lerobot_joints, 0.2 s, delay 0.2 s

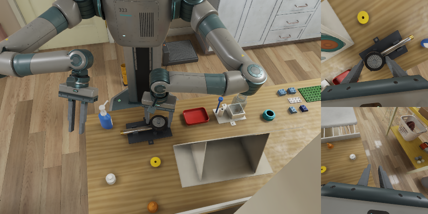R joints 81 41 -77 131 -129 104 92, 609 -200 160, 60 -13 -79, -21 -98 0, 29. L joints 80 32 -83 120 -97 96 77, 500 105 57, 0 0 -100, -17 -98 0, 84. Torso joints 638. Camera 1078 101 933, -60 1 -80, -1 100 2
{"right_j1.pos": 81.4, "right_j2.pos": 41.4, "right_j3.pos": -77.0, "right_j4.pos": 131.1, "right_j5.pos": -128.9, "right_j6.pos": 104.2, "right_j7.pos": 92.5, "right_grip.pos": 23, "left_j1.pos": 79.6, "left_j2.pos": 31.9, "left_j3.pos": -82.9, "left_j4.pos": 119.9, "left_j5.pos": -97.3, "left_j6.pos": 95.9, "left_j7.pos": 77.1, "left_grip.pos": 66, "t1.pos": 637.7}

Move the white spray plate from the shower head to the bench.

{"right_j1.pos": 81.4, "right_j2.pos": 41.4, "right_j3.pos": -77.1, "right_j4.pos": 131.1, "right_j5.pos": -129.0, "right_j6.pos": 104.1, "right_j7.pos": 92.5, "right_grip.pos": 23, "left_j1.pos": 81.4, "left_j2.pos": 32.0, "left_j3.pos": -85.3, "left_j4.pos": 120.0, "left_j5.pos": -96.7, "left_j6.pos": 93.8, "left_j7.pos": 16.4, "left_grip.pos": 66, "t1.pos": 638.0}
